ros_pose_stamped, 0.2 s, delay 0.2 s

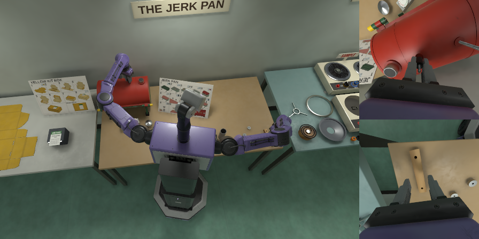R 387 -649 76, 0 0 -100, -40 92 0, 45. L 560 478 316, 0 0 -100, 33 94 0, 18. Base. Camera -418 -50 1591, 48 7 -88, 15 -99 0
right_pose: {position: {x: 0.3868, y: -0.6485, z: 0.0755}, orientation: {x: -0.203, y: 0.979, z: -0.001, w: 0.001}}
right_gripper: {position: 0.0454}
left_pose: {position: {x: 0.5600, y: 0.4784, z: 0.3162}, orientation: {x: 0.166, y: 0.986, z: -0.001, w: 0.001}}
left_gripper: {position: 0.0178}
base: {forward: 0.0000, left: 0.0000, turn_left: 0.000}

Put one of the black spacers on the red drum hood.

right_pose: {position: {x: 0.3869, y: -0.6486, z: 0.0754}, orientation: {x: -0.203, y: 0.979, z: -0.001, w: 0.002}}
left_pose: {position: {x: 0.5600, y: 0.4786, z: 0.3061}, orientation: {x: 0.166, y: 0.986, z: -0.001, w: 0.001}}
left_gripper: {position: 0.0318}
